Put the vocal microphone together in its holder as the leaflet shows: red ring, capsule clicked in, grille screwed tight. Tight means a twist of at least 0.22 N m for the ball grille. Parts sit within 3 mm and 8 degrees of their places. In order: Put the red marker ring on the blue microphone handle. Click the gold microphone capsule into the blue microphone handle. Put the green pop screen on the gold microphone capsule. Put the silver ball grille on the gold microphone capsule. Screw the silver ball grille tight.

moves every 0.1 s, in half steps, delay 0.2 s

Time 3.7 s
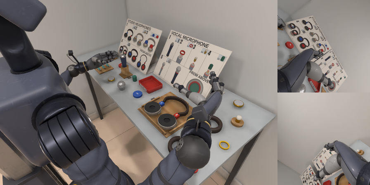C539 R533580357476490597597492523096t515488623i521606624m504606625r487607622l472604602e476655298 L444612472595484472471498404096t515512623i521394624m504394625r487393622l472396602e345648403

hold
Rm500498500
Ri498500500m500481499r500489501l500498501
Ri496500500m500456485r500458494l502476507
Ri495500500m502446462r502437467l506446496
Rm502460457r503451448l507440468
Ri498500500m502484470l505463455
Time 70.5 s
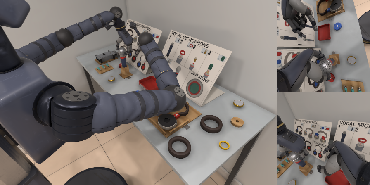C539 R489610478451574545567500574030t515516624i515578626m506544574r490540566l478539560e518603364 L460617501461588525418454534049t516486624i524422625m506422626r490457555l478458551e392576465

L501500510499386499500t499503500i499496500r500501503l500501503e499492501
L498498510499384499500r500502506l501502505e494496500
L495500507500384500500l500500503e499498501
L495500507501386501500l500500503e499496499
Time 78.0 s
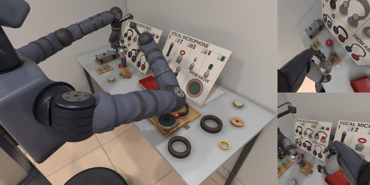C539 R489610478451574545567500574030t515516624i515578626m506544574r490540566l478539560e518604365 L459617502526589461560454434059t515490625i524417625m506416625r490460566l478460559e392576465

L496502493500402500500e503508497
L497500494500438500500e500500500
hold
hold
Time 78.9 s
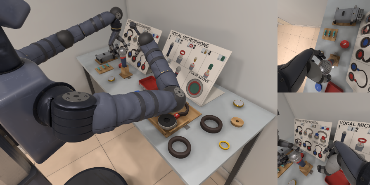C539 R490610478451574545567500574030t515516624i515578626m506544574r490540566l478539560e518604365 L459617502545589491589454495058t515490625i524417625m506417625r490460566l479461560e393578465

Lt499496500i500505500m500505500
L500498500500506500500t500501500i500505500m500505500
L500498503500544500500t500499500i499500500m500501500
L503500506500584500500t500490499i499503500m500503499r500500499l500500499
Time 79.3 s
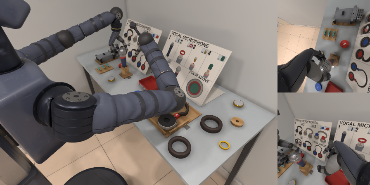C539 R489610478451574545567500574030t515516624i515578626m506544574r490540566l478539560e518604365 L459617502545589490589454494047t515486625i524424625m506424626r490460566l479461560e393578465

L504500507500602500500t500481497i499507499m500507498r500500497l500500497
L505500506500604500500t500477496i499511498m500510497l501500497
L507500505500604500500r500500497
L508500503500606500500t500477496i499512498m500512497r500500497l501499497e497490500
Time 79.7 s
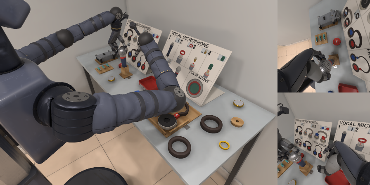C539 R489610478451574545567500574030t515516624i515578626m506544574r490540566l478539560e518604365 L459617502535589469574454451046t516485625i523425626m506424626r490460565l479461558e393577465

Re500496500 L508500500501606501500t500477495r500500497e496488501
L507500499501604499500r500500497l500500498
L509500498500604500500r500500497l500500498
L507500496500606500500
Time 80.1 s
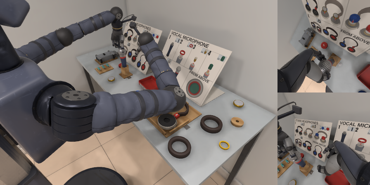C539 R489610478451574545567500574030t515516624i515578626m506544574r490540566l478539560e518603364 L460617502501589454517454413044t515484625i524426625m507425625r490460561l479460555e393575465

L507500493500606500500
L505500493500604500500r500499498l500499499
Re501500499 L503500492500604500500e496498501
L502500493500606500500
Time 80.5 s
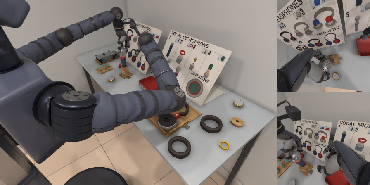C539 R490610478451574545567500574030t515516624i515578626m506544574r490540566l478539560e518603364 L460617502464588470443454433044t515484624i524426625m507425625r491460558l479460553e393576465

L500500492500606500500r499499499l500499499
L499500490500604500500
L498500491500604500500
L495500494500598500500r500498499
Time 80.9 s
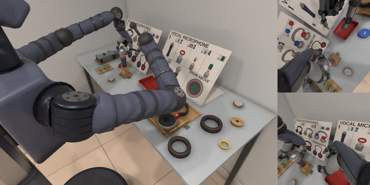C539 R489610478451574545567500574030t515516624i515578626m506544574r490540566l478539560e518603364 L460617502453588501413454485044t515484624i524426625m507425625r490459557l478459552e393576465

L497500497500560500500
L499500499499520501500
hold
L500500500500500500500
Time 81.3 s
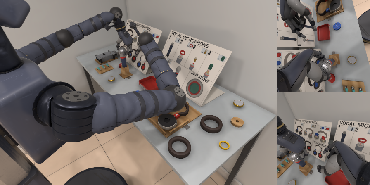C539 R489610478451574545567500574030t515516624i515578626m506544574r490540566l478539560e518603364 L460617501463588529421454541044t515484624i524426625m507425626r490457556l478458551e392577465

hold
hold
Lt500483497i499509498m499509497
Lt500494499i500503499m500503499
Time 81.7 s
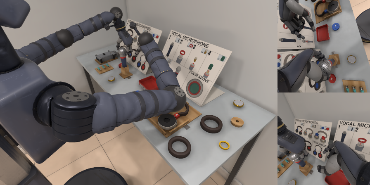C539 R489610478451574545567500574030t515516624i515578626m506544574r490540566l478539560e518603364 L460617501464588529422454543044t515484624i524426625m507425625r490457556l478458551e393577465

Lt500501500i500499500m500499500
L500500500500492500500t500502500i500498500m500498500
L503500503500454500500t500503500i500497500m500497500e499492501
Re497506503 L504500507500412500500t500503500i500496500m500496500
L502498509500392500500t500505500i500493500m500494500r500502504l500500503
L501500510500390500500t500502500m500495500r500501504l500501503
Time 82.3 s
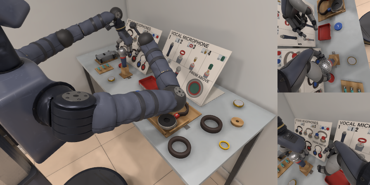C539 R489610478451574545567500574030t515516624i515578626m506544574r490540566l478539560e518603364 L460617501460588523417454531050t515487624i524423625m506422625r490457556l478458551e393576465

L498498510500388500500r500502507l501502506e494488500
L497500508500388500500l500501503
L495498507501388499500r500500503l500500503
L494500505501388499500r500500502l500500502
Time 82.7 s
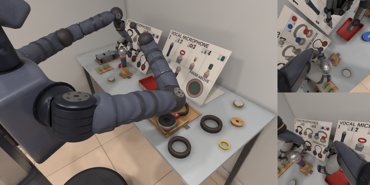C539 R490610478451574545567500574030t515516624i515578626m506544574r490540566l478539560e518604365 L460618502455588485422454459059t515491624i524417625m507416625r490459560l478460555e393575465

L491500505500388500500r500500502
L490500504500388500500r500500502
Re501500499 L491500502500390500500l501500501e501498499
L492500500500390500500r500500501e504498499
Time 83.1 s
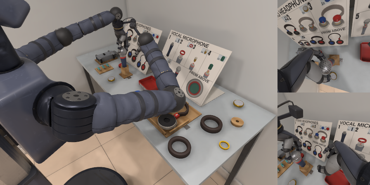C539 R489610478451574545567500574030t515516624i515578626m506544574r490540566l478539560e517604365 L460617502482589457479454414059t515490624i524416625m507416625r490460565l478460558e392575465

L492498497500388500500l500501501
L492500494500388500500
L493500493499388499500
Re501500499 L495502494499396499500e504506499
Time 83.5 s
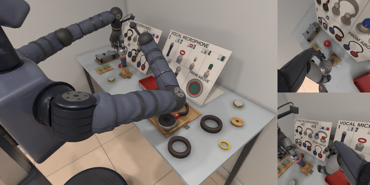C539 R489610478451574545567500574030t515516624i515578626m506544574r490540566l478539560e518604365 L459617502520589459551454427059t515490624i524416625m507416625r490460566l479461559e392576465

L496500496499436501500
L499498499
L500500500500496500500
hold
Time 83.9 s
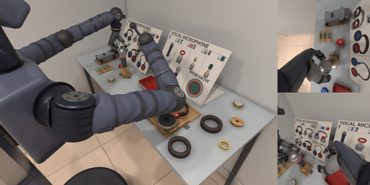C539 R489610478451574545567500574030t515516624i515578626m506544574r490540566l478539560e518604365 L459617502543589481586454477059t515490624i524416625m507416625r490460566l478461560e393577465

hold
L500500500500502500500t500496500i500504500m500504500
Lt500495500i500505500m500505500
Lt500495500i500505500m500505500
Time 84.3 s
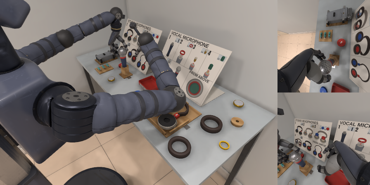C539 R489610478451574545567500574030t515516624i515578626m506544574r490540566l478539560e518604365 L459618502543588482586454479059t515490624i524417625m507416625r490460566l478461560e393578465

Lt500496500i500505500m500505500
Lt500501500i500505500m500505500
L500500500500508500500i500505500m500505500
L503500503500546500500i500505500m500500499
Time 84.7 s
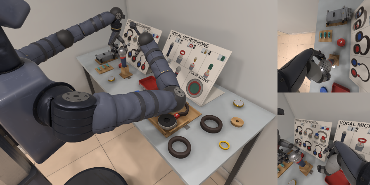C539 R490610478451574545567500574030t515516624i515578626m506544574r490540566l478539560e518604365 L459618502543589482586454478048t515486624i524423625m506423626r490460566l478461560e393577465

L505498506500588500500i500505500m500499500
L507498505500608500500t500491499i499502499m500504499r500500499l501500499
L508500503500612500500t500482498i499506499m500509498r500500497l501500497
Re500500500 L510500502500612500500t501476496i499509498m500511497e496490501
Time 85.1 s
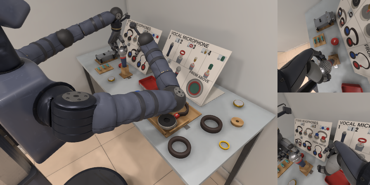C539 R489610478451574545567500574030t515516624i515578626m506544574r490540566l478539560e518604365 L460617502531588465568454443048t516489624i524427626m506424625r490460566l478461560e393577465

L508498500501614499500t500478496r500500497l501500497e493492504
L507500499501612499500t500478496i499511498m499512497r500500497l501499497
L509500498500612500500m499513497r500500497
L509500495501612501500r500500497l500500498
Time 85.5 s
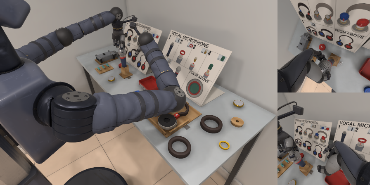C539 R490610478451574545567500574030t515516624i515578626m506544574r490540566l478539560e518604365 L460617502493588454501454411044t516485624i524427625m507425625r490460562l479461556e393575465

Re500500500 L507500493501612499500t499478496r500500497l500500498e496498501
L503500492499612499500e494498503
L500500492500612500500e496504501
L500500492500612500500r500499498l500499499
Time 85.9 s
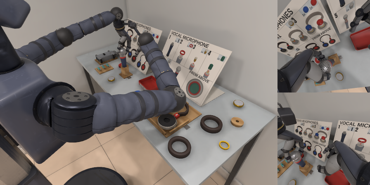C539 R490610478451574545567500574030t515516624i515578626m506544574r490540566l478539560e518604365 L461617502461588475434454441044t516485624i524428625m506426626r490460559l479460553e393575465

L498500491500612500500
L498500491500612500500
L496500493500604500500t498477496r499499499l500499499e499500501
L496500496500566500500e500498503
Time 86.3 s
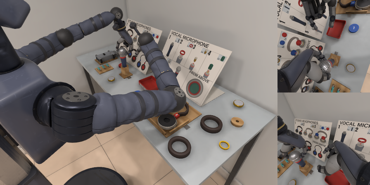C539 R490610478451574545567500574030t515516624i515578626m506544574r490540566l478539560e518604365 L461618501455588514412454510044t516485624i524428625m506426626r491459557l479459552e393576465

hold
Lm500512496r500498499
L499500501497500500500
hold
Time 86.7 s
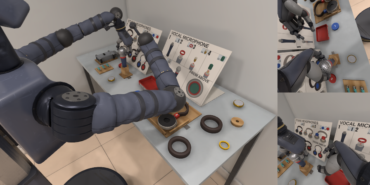C539 R489610478451574545567500574030t515516624i515578626m506544574r490540566l478539560e518604365 L460618501464588530423454544044t516485624i524428625m506426626r490458556l478459551e392577465

hold
Lt499483497i499508498m500509497
Lt499494499i500503499m500503499
Lt500501500i500499500m500499500
L501500501500492500500t500502500i500498500m500498500
L503500503500454500500t500503500i500497500m500497500
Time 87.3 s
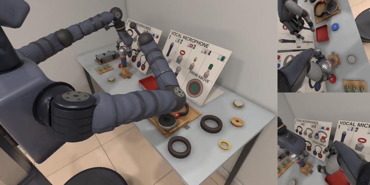C539 R490610478451574545567500574030t515516624i515578626m506544574r490540566l478539560e518604364 L460618501464589530423454544045t516486624i524427625m506425626r490457556l478459551e392577465

L504500507500412500500t500504500i500496500m500496500
L502500509500392500500t500506500i499490500m500493500r500502504l500500503e500494500
L501500510500390500500t500503500l500501503e497492500
L498498510500390500500t499500500i500495500r500502507l501502506e501492501
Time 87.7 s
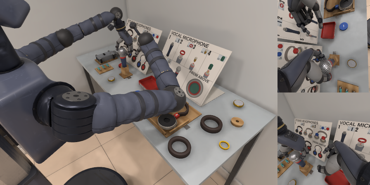C539 R490610478451574545567500574030t515516624i515578626m506544574r490540566l478539560e518604365 L460618501456589516413454515052t516489624i525424625m506422626r490457556l478459551e393577465

L497498508500390500500t499498500r500500504l500501503e500496500
L497500505501390499500r500500504l500500503e500496503
L494500505501388499500t500499500l500500502
L491498505500388500500r500500502
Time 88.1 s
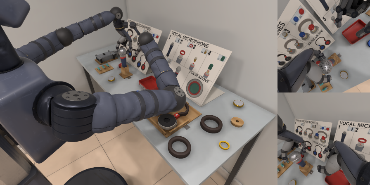C539 R489610478451574545567500574030t515516624i515578626m506544574r490540566l478539560e518603365 L460617502459588477430454445061t515491624i524416625m506416626r490459562l478460556e393575465

L490502504500390500500
L493500501500390500500r500501501l501500501
L492500500500388500500r500501501e503500497
L492500497500390500500
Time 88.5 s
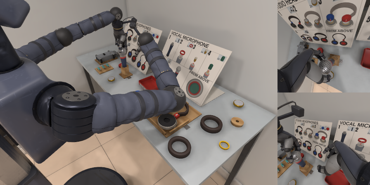C539 R489610478451574545567500574030t515516624i515578626m506544574r490540566l478539560e518604365 L460618502490589455495454411060t515491624i524416625m506416626r490459565l478460558e392576465

L490500495500390500500l500501501
L492500494499390499500
L495500494500396500500e504502499
L497500497499436501500e504498496
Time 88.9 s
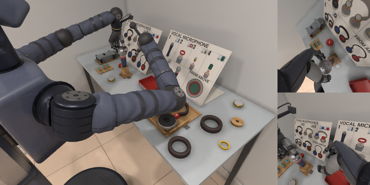C539 R489610478451574545567500574030t515516624i515578626m506544574r490540566l478539560e518603364 L459618502531589466569454444060t515491624i524416625m506416626r490460566l479461560e392578465

L499498499499478501500
hold
hold
Lt500496500i500504500m500504500
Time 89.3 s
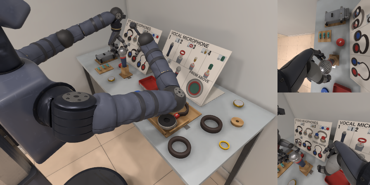C539 R490610478451574545567500574030t515516624i515578626m506544574r490540566l478539560e518604365 L459618502542589480585454475060t515491624i524416625m506416626r490460566l479461560e393577465

Lt500495500i500505500m500505500
Lt500495500i499505500m500505500
Lt500496500i500505500m500506500
Lt500501500i500505500m500506500
L500500500500508500500i500505500m500506500
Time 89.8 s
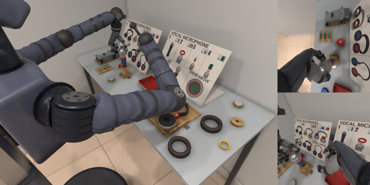C539 R490610478451574545567500574030t515516624i515578626m506544574r490540566l478539560e518604365 L459618502542589480585454475051t515487624i524420625m506421626r490460566l479461560e393577465

L503500503500546500500i500505500m500500499
L505498506500586500500t500492500i500502500m500502499l500500499
L505498506500602500500t501479497i499506499m500508498r500499498l500499498
L507500505500606500500t502469493i498512497m500514496r500500497l501500497
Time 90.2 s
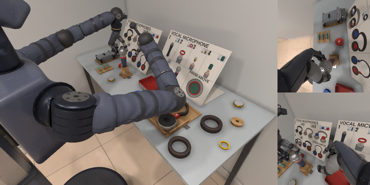C539 R489610478451574545567500574030t515516624i515578626m506544574r490540566l478539560e518604365 L459618502538589474581454462048t515488624i524425625m506426626r490460566l479461560e393577465

L507500502500608500500t501468492i498514497m499516495r500500497l501499497e493490501
L508500500501608499500t501468491i498516496m499519494r500500497
L509500498501608499500r500500497l501500498
L507500496500608500500r500500497l500500498
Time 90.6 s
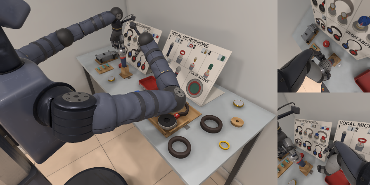C539 R490610478451574545567500574030t515516624i515578626m506544574r490540566l478539560e518604365 L460618502508588454530454416044t516484624i523426625m506425625r490460563l479461557e393575465

L507500496500608500500r500500497l500500498
L507500493500606500500e497498500
L505500493500606500500t500468491r500499497l500499498e499496501
L503500492500608500500e501500501
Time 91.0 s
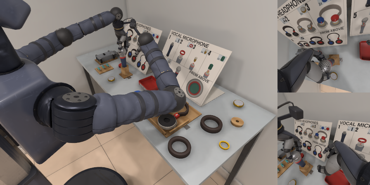C539 R490610478451574545567500574030t515516624i515578626m506544574r490540566l478539560e518604365 L460618502472589463459454421043t516484624i523427625m505426625r490460560l479460554e393576465

L502500490500608500500t499471493i499514497m501516495l500499498e500506500
L500500492500600500500t499474495i500512498m501515496r499499499e500506500
L499500496500562500500t498475495m501514496l500499499
Lt498472493i499513497m500516495r499499499
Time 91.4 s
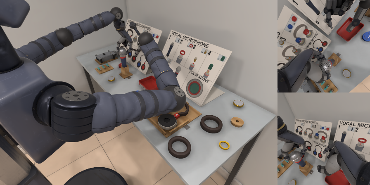C539 R489610478451574545567500574030t515516624i515578626m506544574r490540566l478539560e518604365 L461618501453588496415454476043t516484624i523426625m505426625r490459557l479459552e393576465

Lt498468492i498514497m500517495r500498499
Lt498467491i498515496m499517494
L499500501499506501500r500499500
L499500499499530501500
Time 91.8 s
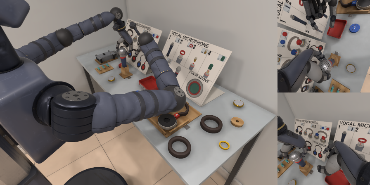C539 R489610478451574545567500574030t515516624i515578626m506544574r490540566l478539560e518603364 L461618501454588508411454499044t516485624i524427625m506426626r490458556l478458551e392576465

L499500496500548500500
L497500497500536500500
hold
hold
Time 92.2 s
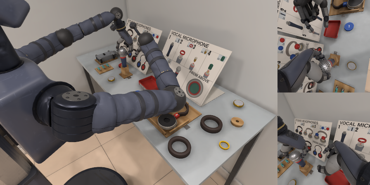C539 R490610478451574545567500574030t515516624i515578626m506544574r490540566l478539560e518603364 L461618501456588517413454516043t517484624i524427625m505426625r490457556l478458551e392576465

L497500497499528501500t495468491
L497500494499552501500
L497500497499538501500
L499500499
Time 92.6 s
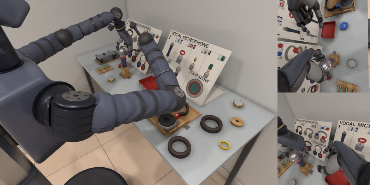C539 R490610478451574545567500574030t515516624i515578626m506544574r490540566l478539560e518603364 L460618501459588523416454528043t518484624i523426625m505426625r490457556l478458551e392577465

Lt492468491m501517494
hold
Lt495476495i500512498m501513496
Lt497492499i500504499m501505499
L500500500499504501500t500501500i500499500m500499500
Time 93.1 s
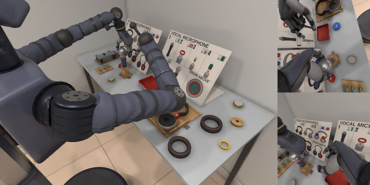C539 R489610478451574545567500574030t515516624i515578626m506544574r490540566l478539560e518603364 L460618501463588529421454540043t519484624i523426625m505426625r490457556l478458551e393577465

Lt500502500i500498500m500498500
Lt499503500i500497500m499496500
Lt499503500i500496500m500496500
L501496499t497510500i500489500m500488500r500502503l501502502
L510474491t497513500i500485500m501484500r500501503l501503503
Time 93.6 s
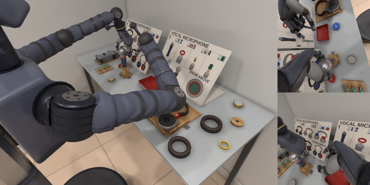C539 R490610478451574545567500574030t515516624i515578626m506544574r490540566l478539560e518603364 L460618501463588529422453542049t520487624i524423625m505424626r490457556l478458551e393577465

L518448481t497510500r500502506l500501504
L504432469t498504500r500501504l500501503e494462500
L481430461m501499500
L448440458t499500500r500500502l500500502
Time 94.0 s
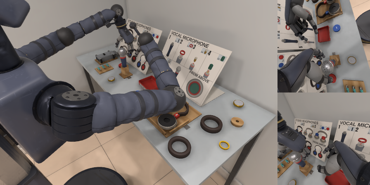C539 R489610478451574545567500574030t515516624i515578626m506544574r490540566l478539560e518603364 L462612499463588529422453542076t517499625i524409625m505408626r490459560l479461554e395574464

L429450457499500499500r500500502l501500502
L433464464r500500502
L451476472r500500502l501500502
L475488485r500500502
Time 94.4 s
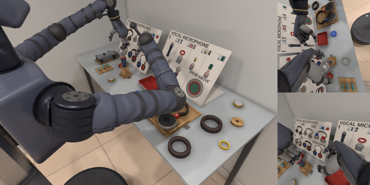C539 R489610478450574545567500574030t515516624i515578626m506544574r490540566l478539560e518604364 L453599490463588529422454542079t516500625i524407625m506407626r490459563l478461557e383570468

hold
Ll500500501
hold
hold
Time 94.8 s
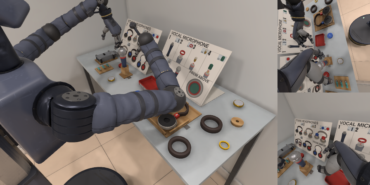C539 R489610478450574545567500574030t515516624i515578626m506544574r490540566l478539560e518604365 L447595486463588529422454542079t516500625i524407625m506407626r490459566l479461559e376570470

hold
hold
hold
hold
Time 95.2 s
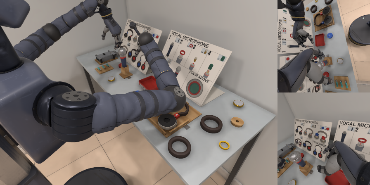C539 R489610478451574545567500574030t515516624i515578626m506544574r490540566l478539560e518604365 L447595486463588529422454542079t516500625i524407625m506407626r490459566l479461560e377570470

hold
hold
hold
hold
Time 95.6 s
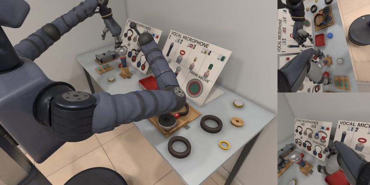C539 R489610478451574545567500574030t515516624i515578626m506544574r490540566l478539560e518604365 L447595486463588529422454542079t516500625i524407625m506407626r490459566l479461560e377570470

done
